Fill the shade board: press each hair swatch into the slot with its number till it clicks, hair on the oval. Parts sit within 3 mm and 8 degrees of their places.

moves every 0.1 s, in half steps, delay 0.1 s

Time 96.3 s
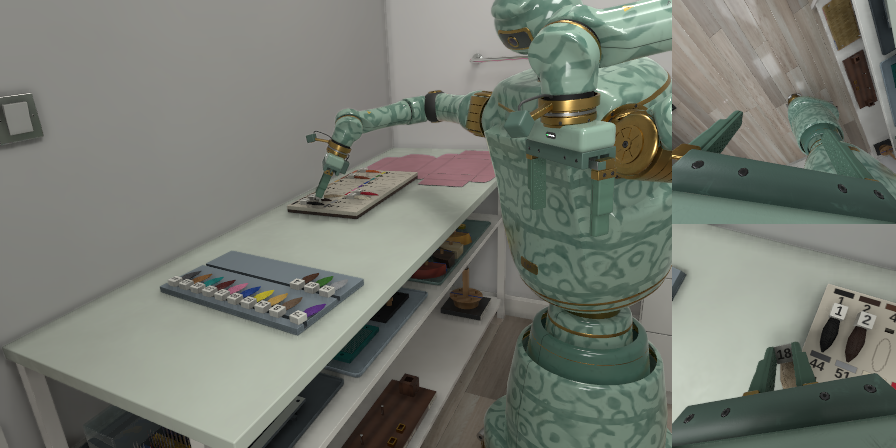C519 R478604617452588500501501600022e572552641 L570562410503600500474501597110e637500389

R525498631500530500500e549516506
R526496629500532500500e537512504
R526496629501532499500e530510502
R526498629501530499500e521506502
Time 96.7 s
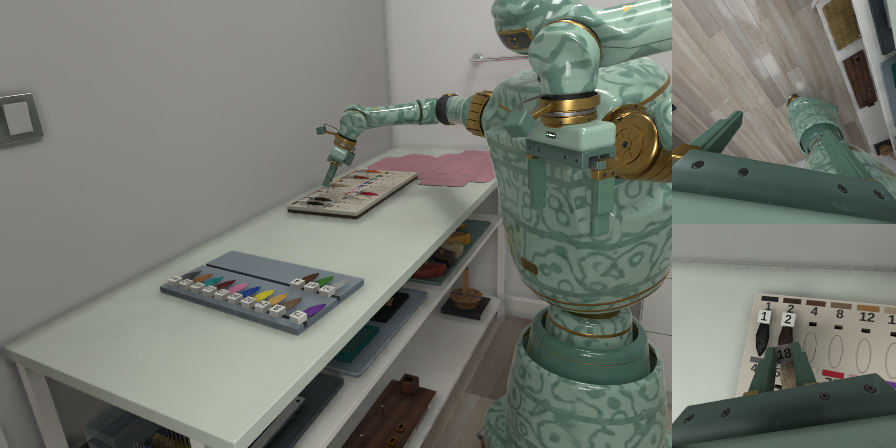C519 R483603645453588510524501597022e581556642 L570562410503600500474501597110e637500389

R528498631501530501500e514504500
R528498631501532501500e506502500
R527500621501530501500e496500498
R521506604501526499500e489498500
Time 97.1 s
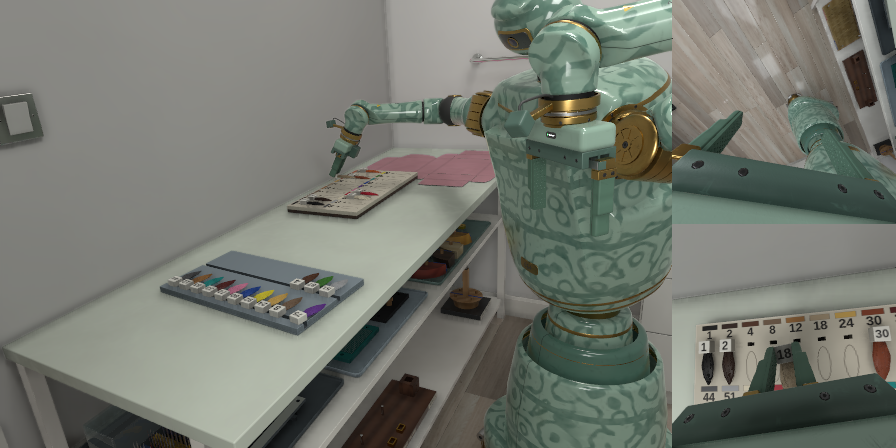C519 R490603672457588520544501590022e583556642 L570562410503600500474501597110e637500389

R512516568501516499500
R503524533503508500500
R500516508
R501506501
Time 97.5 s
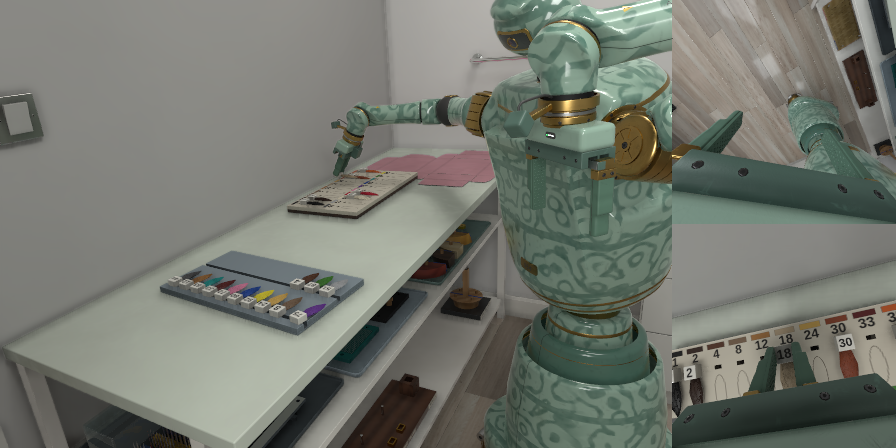C519 R491607682459588525551500586022e581556642 L570562410503600500474501597110e637500389

hold
hold
R500498500
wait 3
R501508499
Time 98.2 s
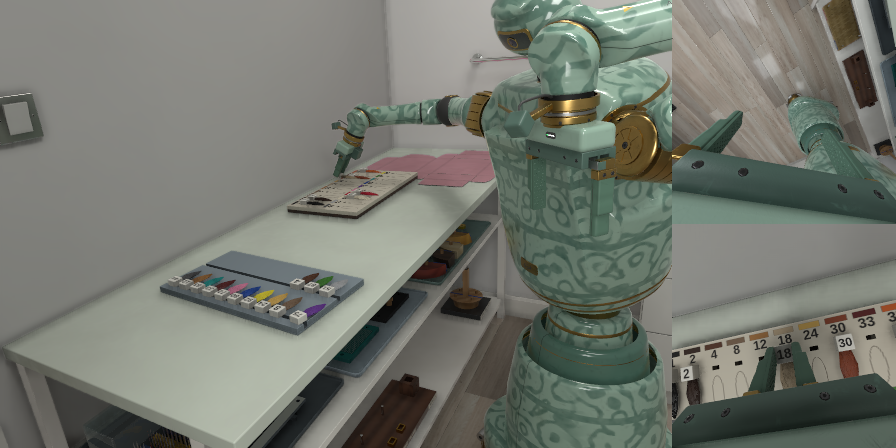C519 R491607682459588525551500586022e581556642 L570562410503600500474501597110e637500389

R503516500501500499500
R503518500
R501514499501500499500
R501512499
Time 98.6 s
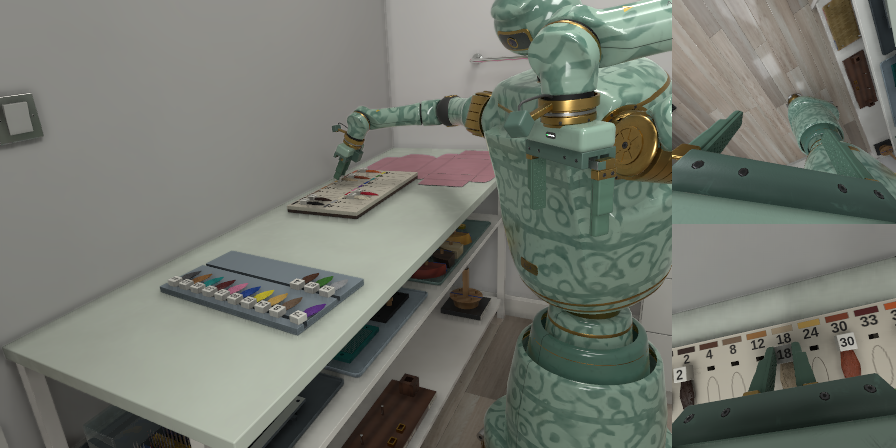C519 R492611682459588525551499586022e581556642 L570562410503600500474501597110e637500389

R500514500
R501518501
R500524500
R500528500
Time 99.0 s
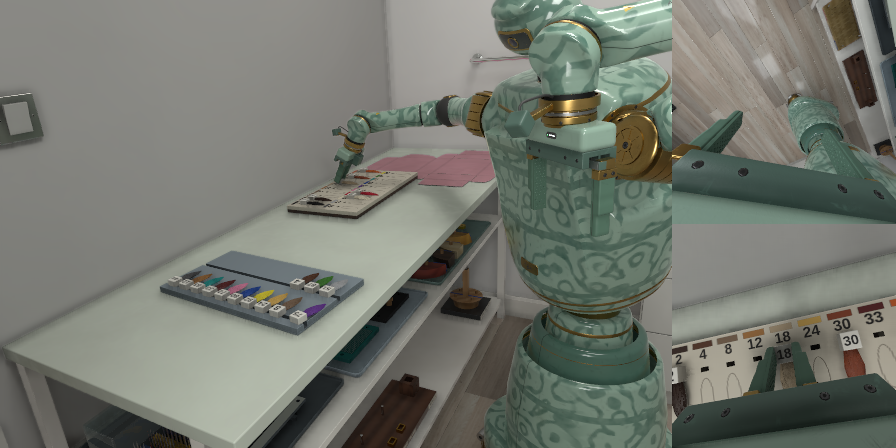C519 R492614682459588526551499586022e581556642 L570562410503600500474501597110e637500389

R500534500
R500536500
hold
hold
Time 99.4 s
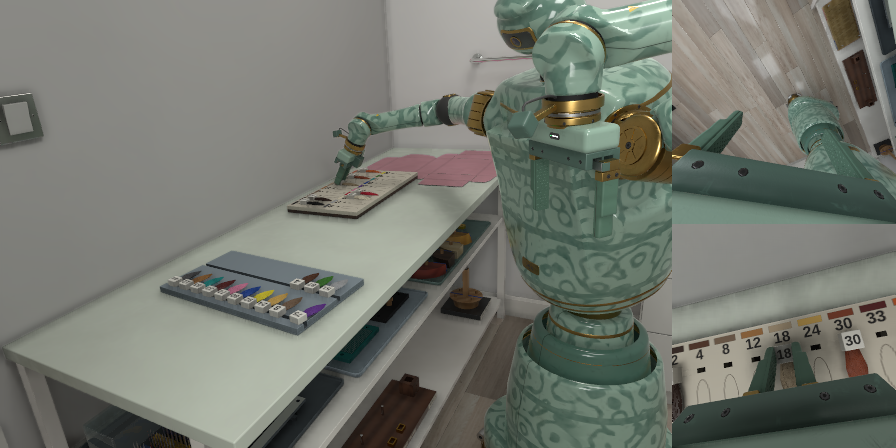C519 R492614682459587527551498586022e581556642 L570562409503600500475501597110e636500389

hold
R501526501
R501516501
R500504500
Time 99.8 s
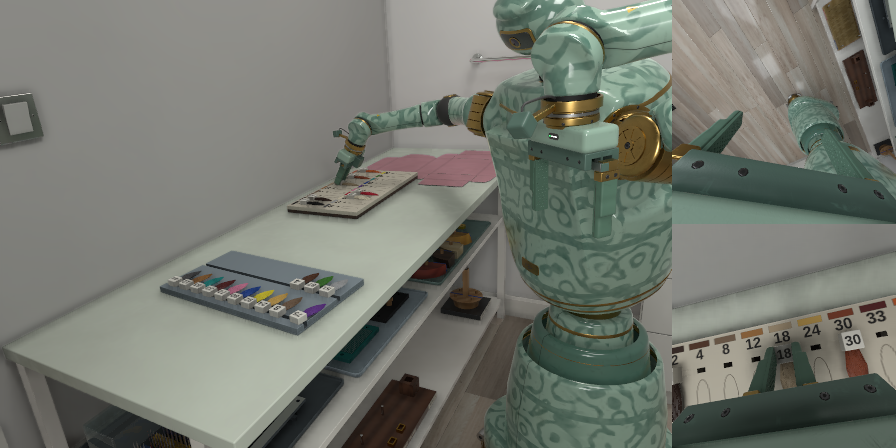C519 R492614682459587526551498586022e581556642 L570563409503600500474501597110e636500389

R500496500
R499494499
hold
hold
R500494500500500500510
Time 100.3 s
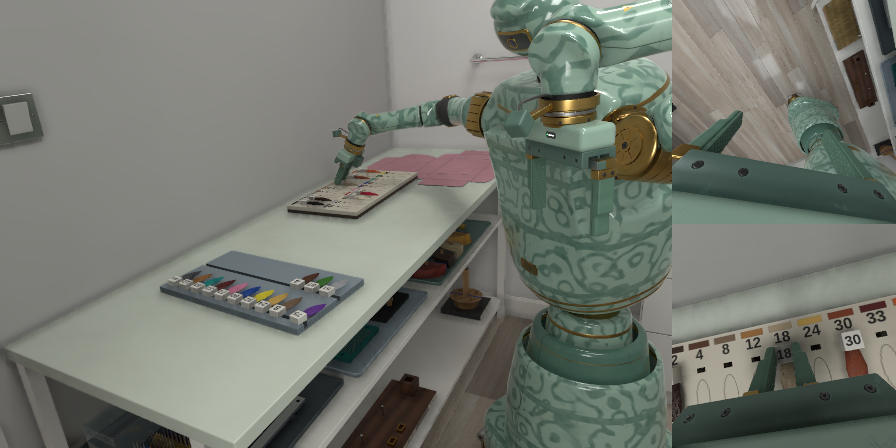C519 R492614682459587526551498586022e581556642 L570562410503600500474501597110e637500389

R500494500500500500507
hold
hold
R501492499
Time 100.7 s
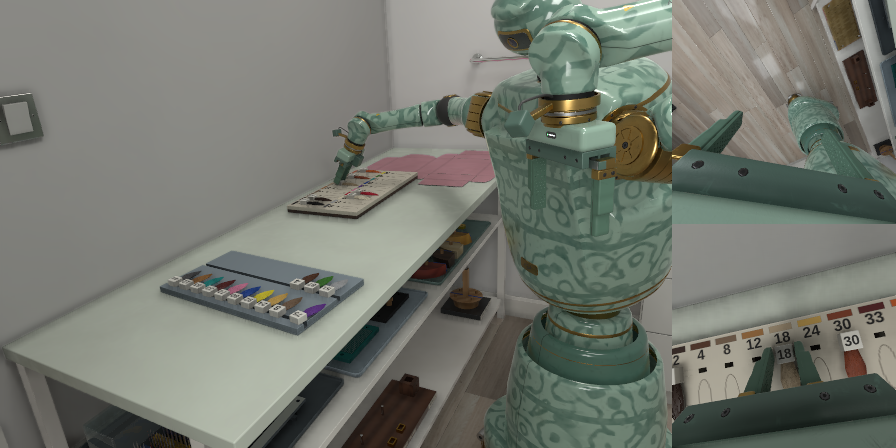C519 R492613682459587526551498586029e581556642 L570562410503600500474501597110e637500389

R501478499e501504499
R499464487500498500500e506506500
R491450467499492501500
R483456436500484500500
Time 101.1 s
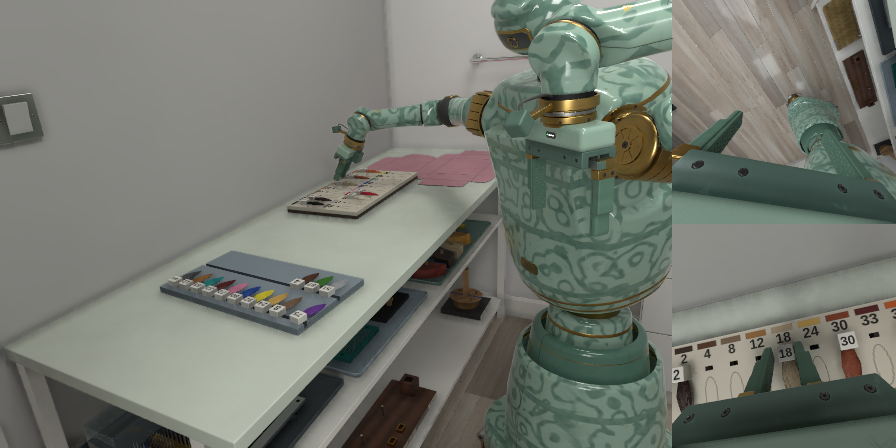C519 R492608680459587526550498586029e582556642 L570562410503600500474501597110e637500389

R476478402499476499500
R469498380500470500500
R468504373500468500500e492498500
R469504372500468500500e482498498
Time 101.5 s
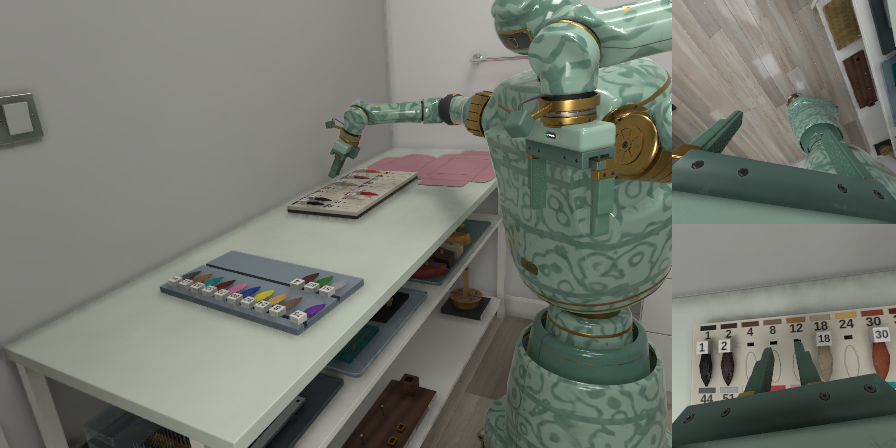C519 R486604659455587518534498594029e582555642 L570562410503600500474501597110e637500389

R471502373497468500500e477496497
R472502372497468500500e470494495
R475502369500468500500e462492495
R478502372500470500500e458490493
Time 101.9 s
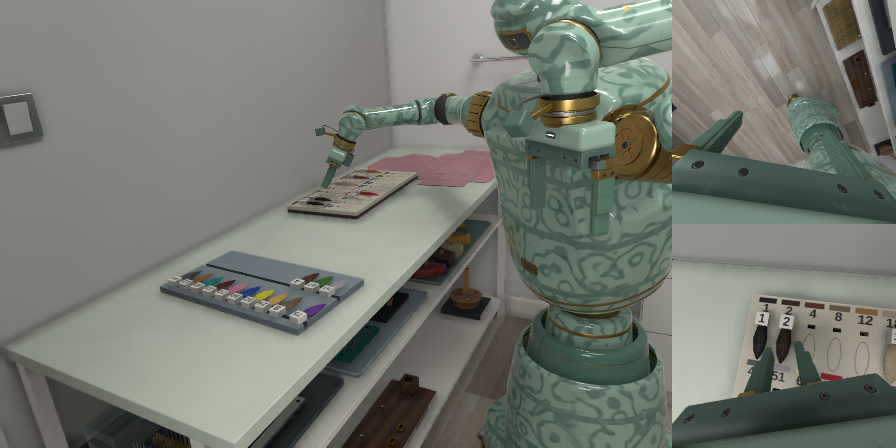C519 R480605632452588507512499599029e576554641 L570562410503600500474501597110e637500389

R479500374499470499500
R481500372499470499500
R483500372499470501500
R485500371499468501500
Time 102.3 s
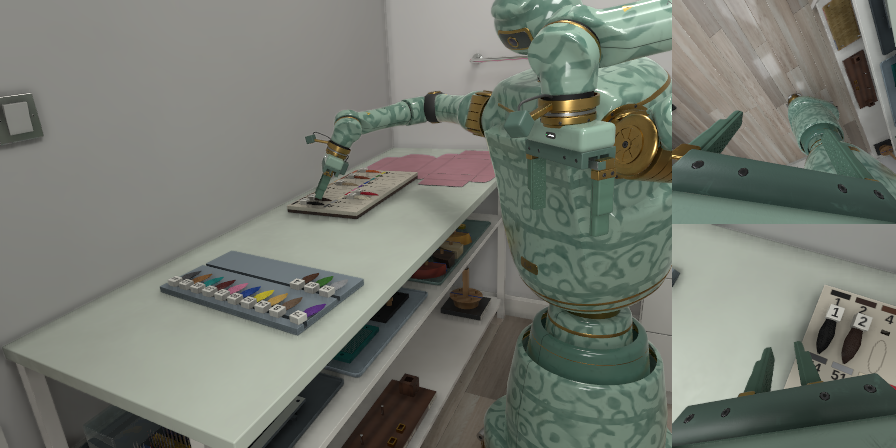C519 R475605605452588496490498599029e564551639 L570562410503600500474501597110e636500389

R486500372499468499500
R489502372499470499500
R491500371499470501500e425478461
R492500372499470501500e425478456
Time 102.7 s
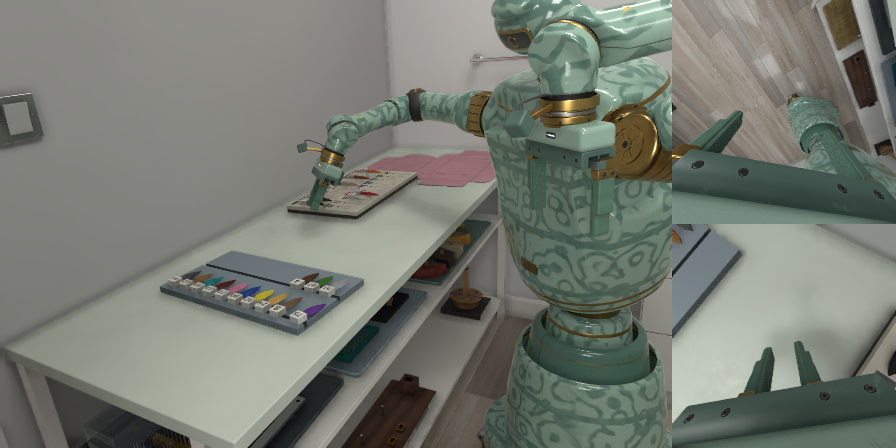C519 R472606578455588485468499595029e549547632 L570562410503600500474501597110e637500389

R493498374500470500500e425482447
R498500373500470500500e428490444
R499500371499470501500e429490437
R500504373499470499500e430492429
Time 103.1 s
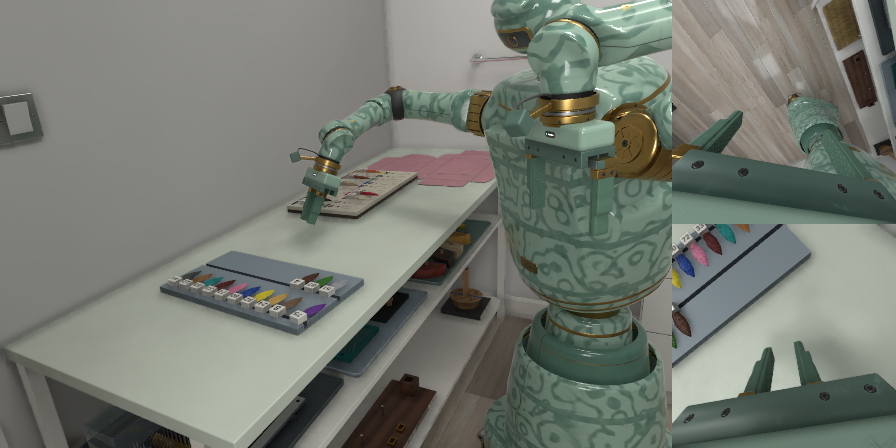C519 R471606550459588476448499585029e533544620 L570562410503600500474501597110e636500389

R498498373499470499500e434490422
R502500374500472500500e440494419
R502498371499472501500e444496412
R502500377499472501500
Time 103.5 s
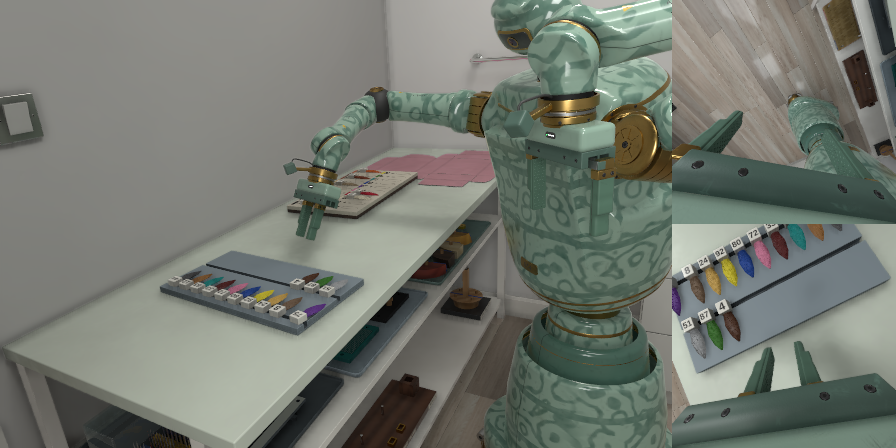C519 R471606523466588467431500572029e520542602 L570562410503600500474501597110e637500389

R501500388500474500500
R504498411500478500500
R502498441499486501500
R501498469497492500500
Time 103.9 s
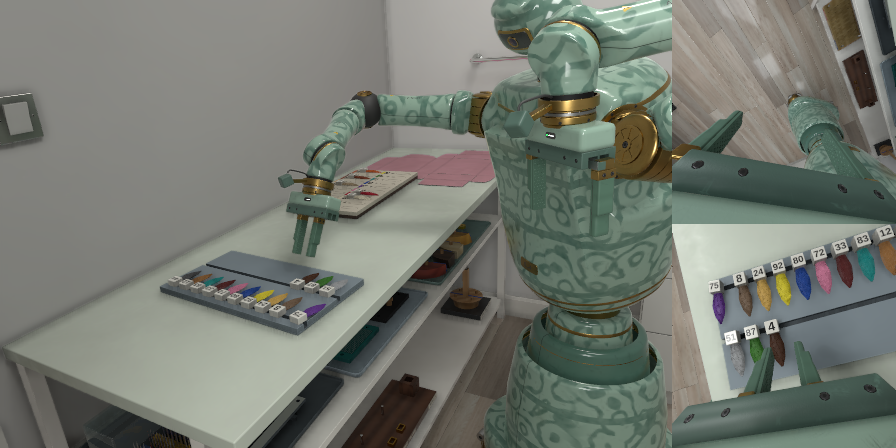C519 R471606501472588462419500559029e513543587 L570562410503600500474501597110e636500389

R500500489
hold
hold
hold
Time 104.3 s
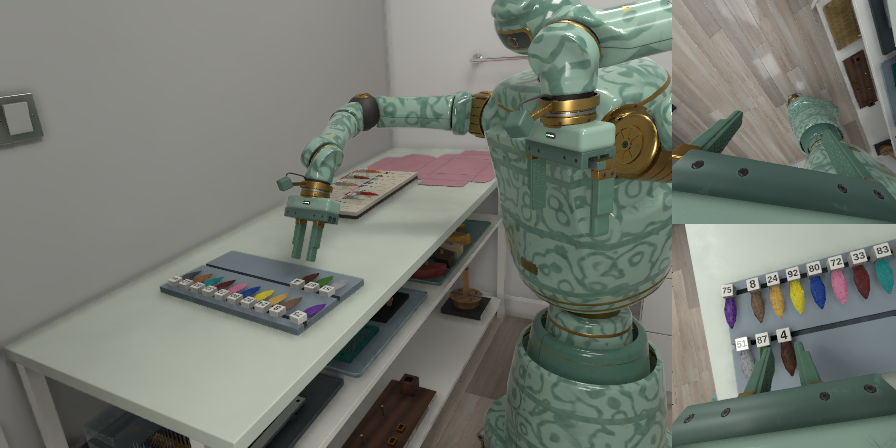C519 R471606498473588461418501557029e513543586 L570562410503600500474501597110e637500389

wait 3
R495504491
R486510483501500501500
R481522474
R480530470500502503500
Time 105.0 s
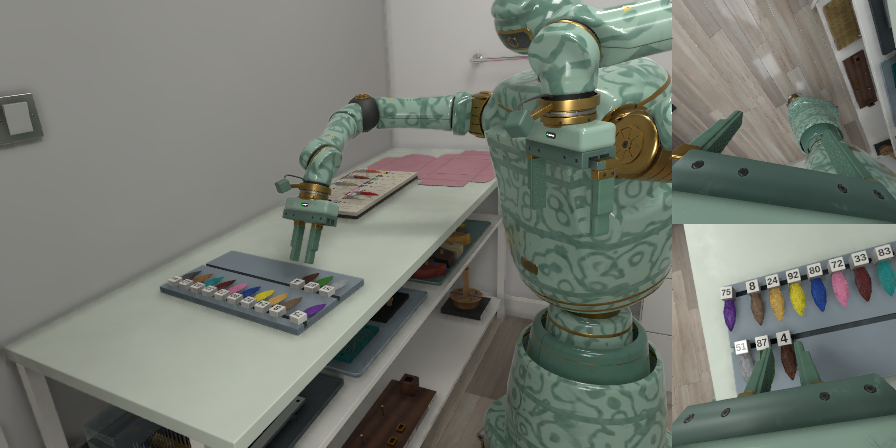C519 R469608496473588461418500557029e512545582 L570562410503600500474501597110e637500389

R485532478
R495530491
R500526500
R501520501
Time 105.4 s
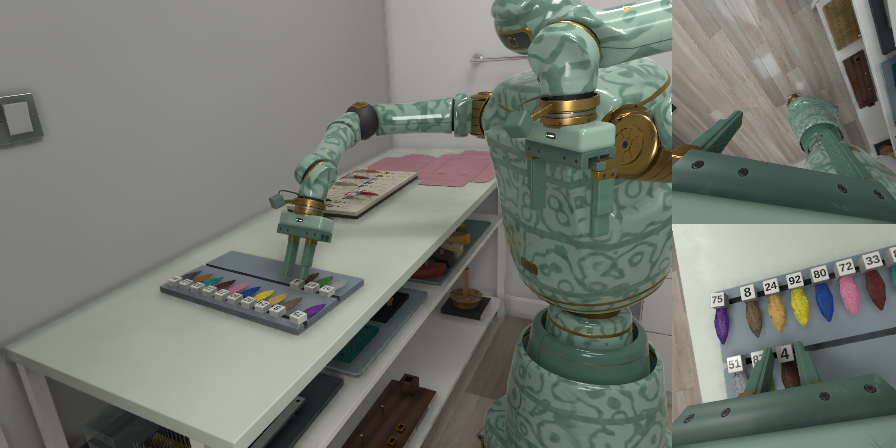C519 R467615492472588461419500558029e511549578 L570562410503600500474501597110e636500389

R501510501
hold
hold
hold
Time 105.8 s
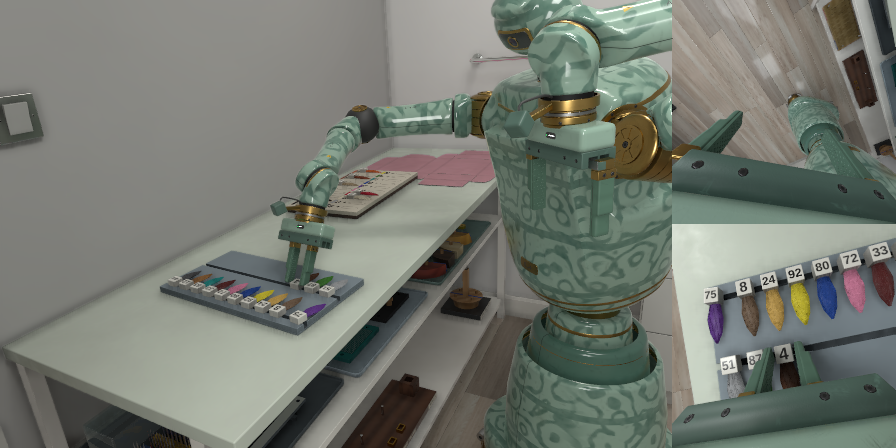C519 R467617492472588461419499558029e511550578 L570562410503600500474501597110e637500389

R500500500500500500471
hold
hold
hold
R500492500
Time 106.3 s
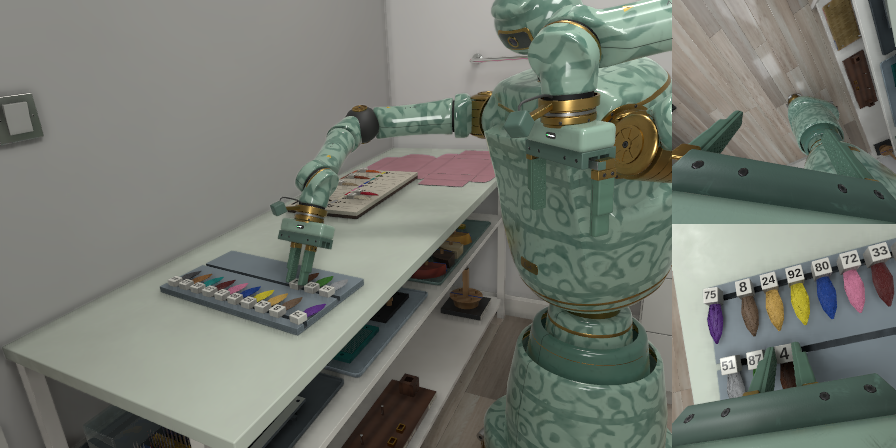C519 R467617492472588461419499558022e511550578 L570562410503600500474501597110e636500389

R501478501
R501456510500502500500
R502438528500506500500
R501444559500516500500
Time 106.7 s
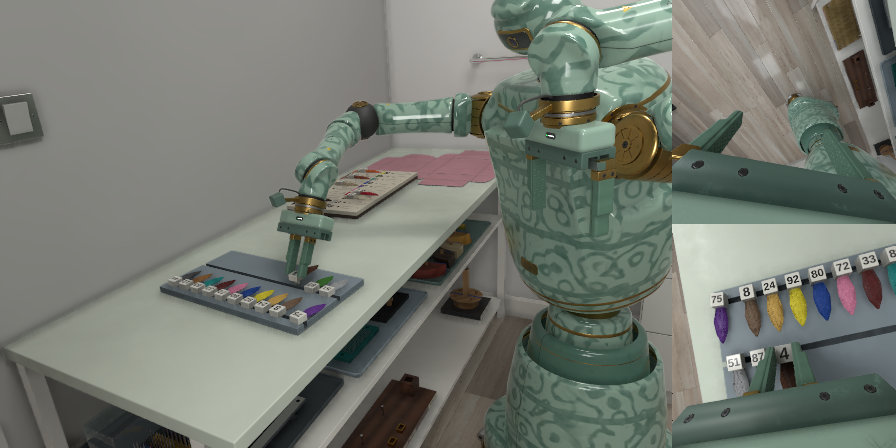C519 R467609495471588462420499560022e511545581 L570562410503600500474501597110e637500389

R502468600500526500500e525472578
R501490626500534500500e536482596
R502498636500536500500e544492599
R502498636501536499500
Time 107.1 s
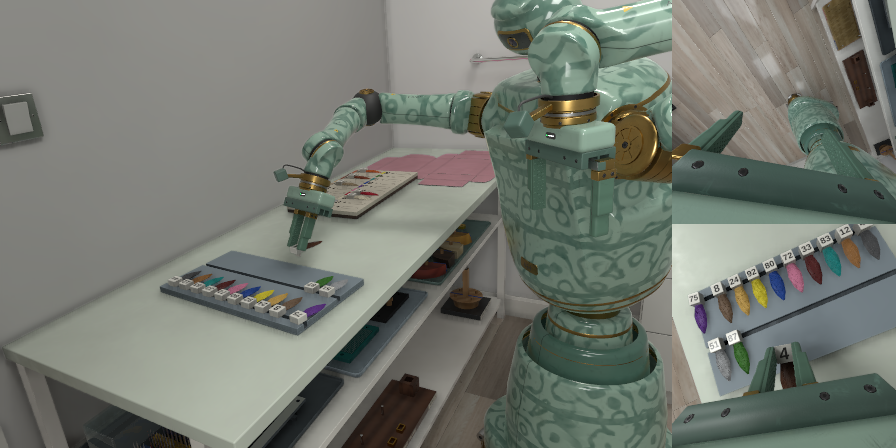C519 R467605519462587469435499576022e519542600 L570562410503600500474501597110e637500389

R502498636500536497500
R504498637501536499500
R504498637500536500500
R505498636500538500500
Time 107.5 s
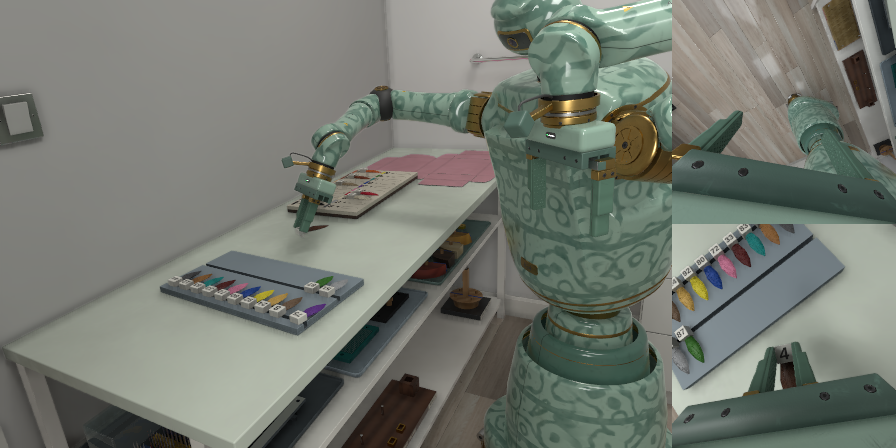C519 R467605548456587479457500590022e532543618 L570562410503600500474501597110e637500389

R505498636501536499500e569506561
R505498636501536499500
R506496637500538500500
R508500636500538500500
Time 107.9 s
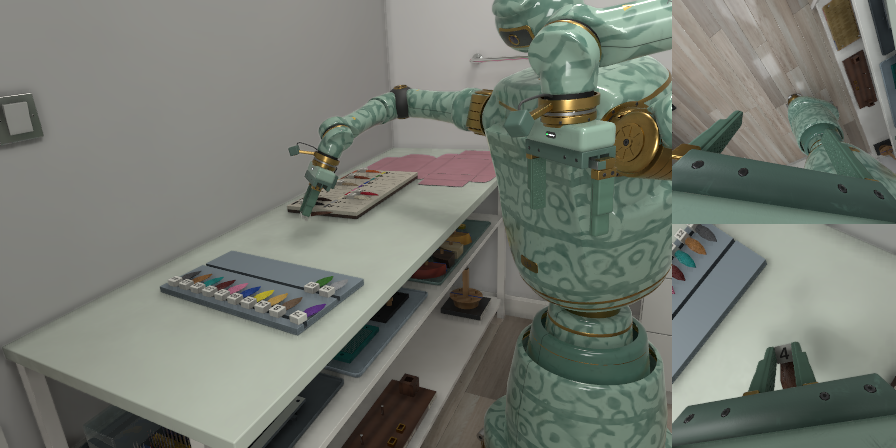C519 R469604576453588491482500598022e547545630 L570562410503600500474501597110e636499389

R508498636500536500500
R508496636501536499500
R509496635501536499500
R509496635501536501500e552520520
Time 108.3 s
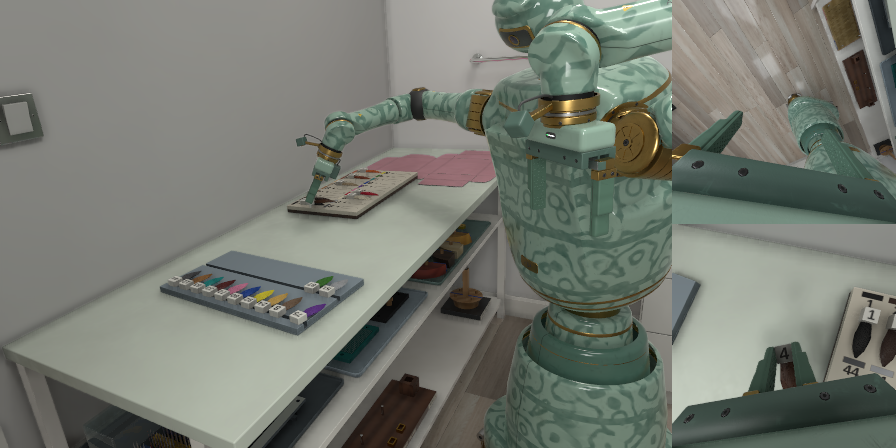C519 R470603605453588504509500600022e560549637 L570562410503600500474501597110e636499389

R511498636501536501500e546518514
R511496636500536500500e539514509
R512494635500536500500e528508506
R512500629500536500500e518506505
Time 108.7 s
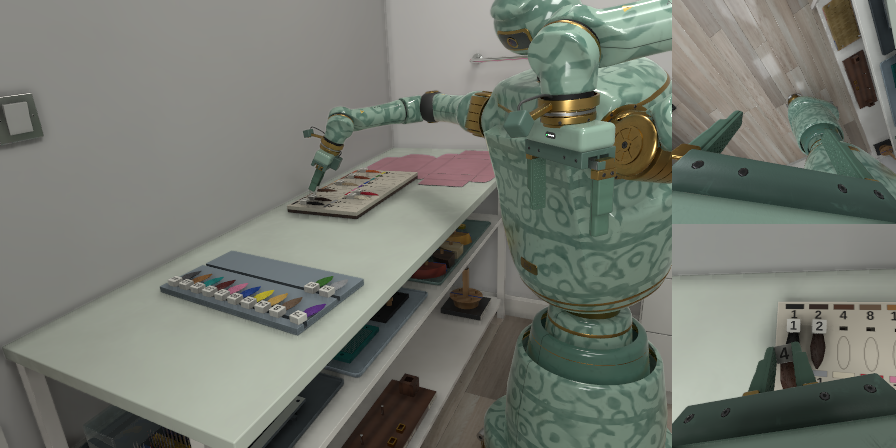C519 R473603634455588516534500594022e569552640 L570562410503600500474501597110e637500389

R511504619501532499500e508504500
R508512592503526500500e503504500
R506522552501514501500
R501520521501506501500
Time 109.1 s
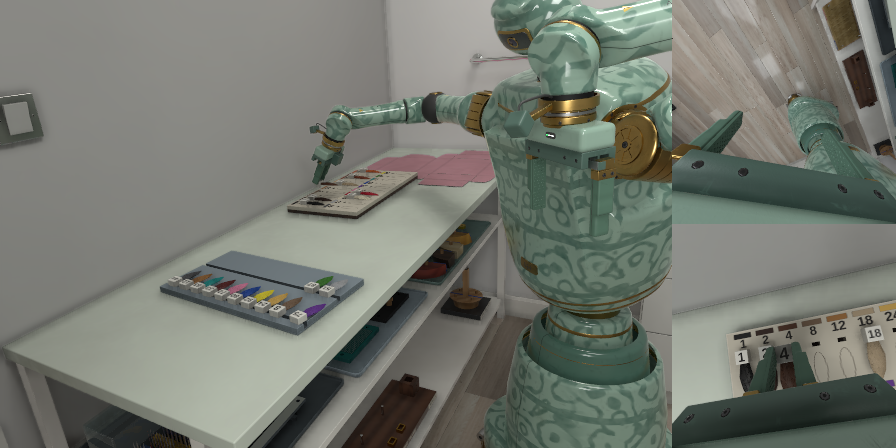C519 R475606653459588524551500586022e570553640 L570562410503600500474501597110e637500389

R500510506
hold
hold
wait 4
R500508497501500499500
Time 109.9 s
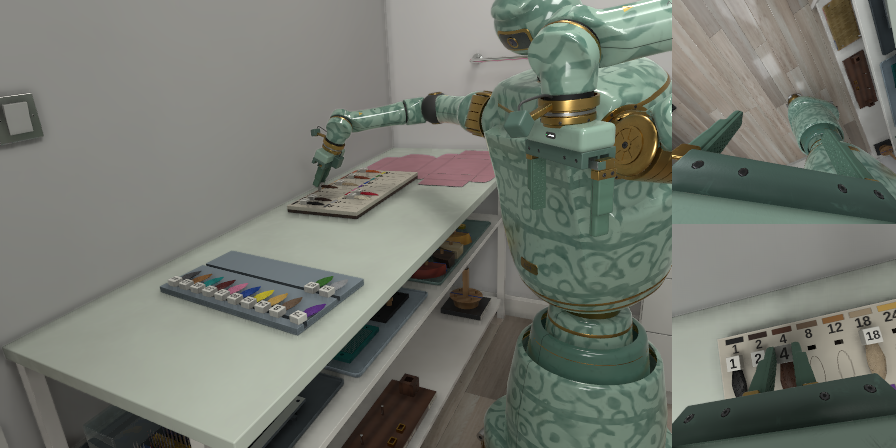C519 R475607654459588525551500586022e570553640 L570562410503600500474501597110e637500389

R499518496503500497500
R499520499
R500516500
R500514500
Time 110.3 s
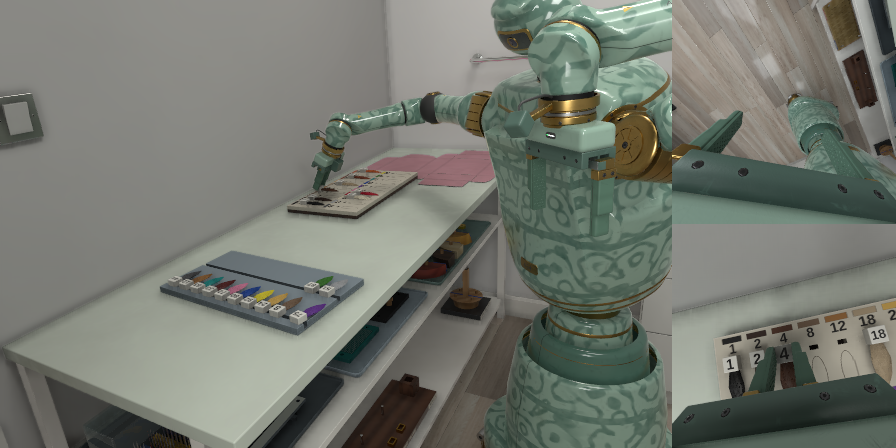C519 R475610654460588526551498586022e568553640 L570562410503600500474501597110e637500389

R500514500
R501518499
R501522499
R500526500
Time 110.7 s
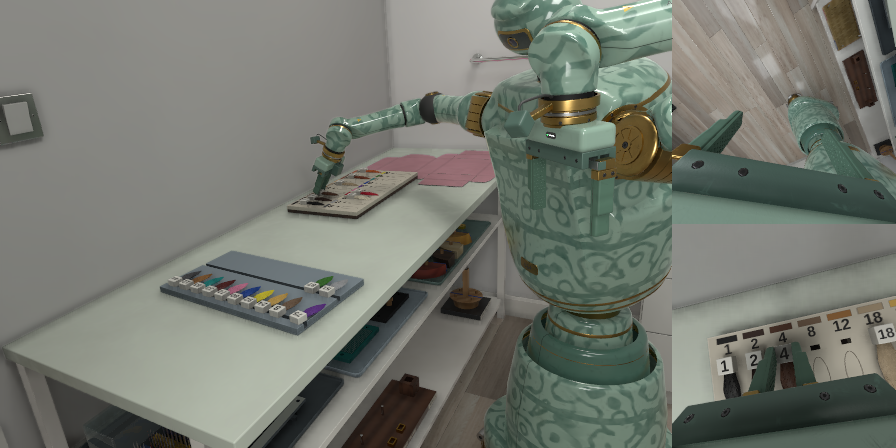C519 R475614654460588526551498586022e568553640 L570562410503600500474501597110e637500389

R500534500500500500500
R500536500
hold
hold
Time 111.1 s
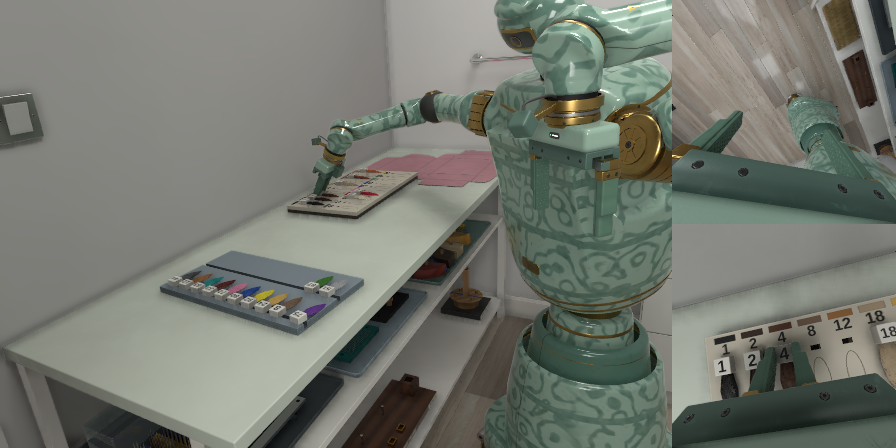C519 R475614654458587527551498586022e568552640 L570562409503600500475501597110e636500389

hold
R500526500
R500516500
R500506500
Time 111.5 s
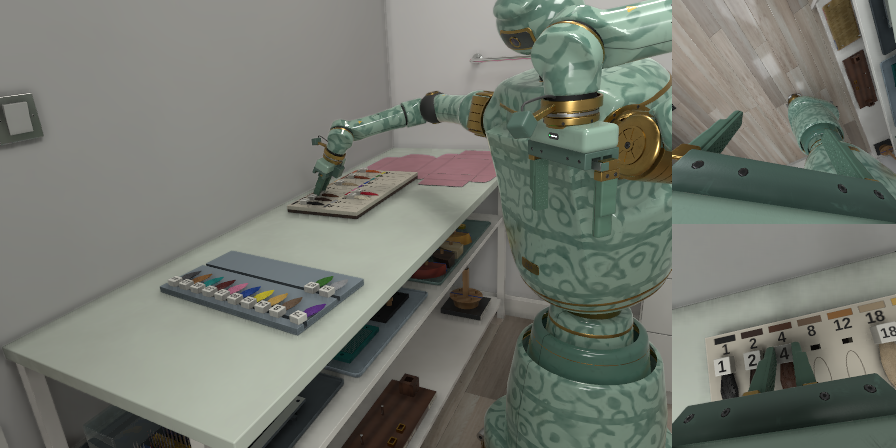C519 R475614654459587527552498586022e568553640 L570562410503600500474501597110e636500389

R501496499
R500494497
R500494497
hold
hold
